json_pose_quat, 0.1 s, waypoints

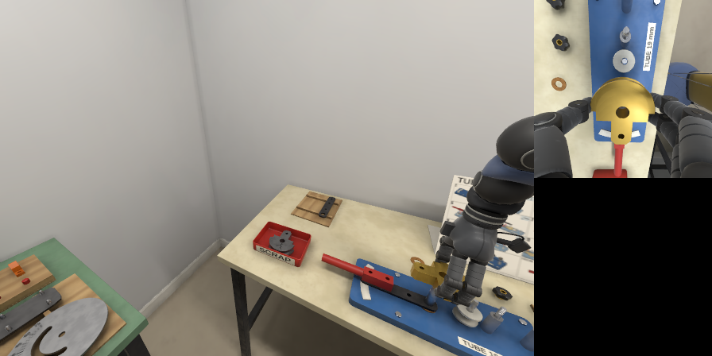R 582 -322 141, -1 3 -100, -97 26 2, 82, tips 0 -57 176, 15 48 178, -15 47 177. Base. Camera 144 17 586, 86 24 -44, 26 -97 -1
{"arm": {"position": [0.582, -0.322, 0.141], "rotation": [0.004, -0.610, 0.792, 0.014], "gripper": 0.082, "thumb": [0.000, -0.057, 0.176], "index": [0.015, 0.048, 0.178], "middle": [-0.015, 0.047, 0.177]}, "base": [0.000, 0.000, 0.000]}

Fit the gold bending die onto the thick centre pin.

{"arm": {"position": [0.582, -0.321, 0.133], "rotation": [0.003, -0.609, 0.793, 0.011], "gripper": 0.068, "thumb": [0.000, -0.028, 0.173], "index": [0.015, 0.023, 0.174], "middle": [-0.015, 0.021, 0.172]}, "base": [0.000, 0.000, -0.001]}
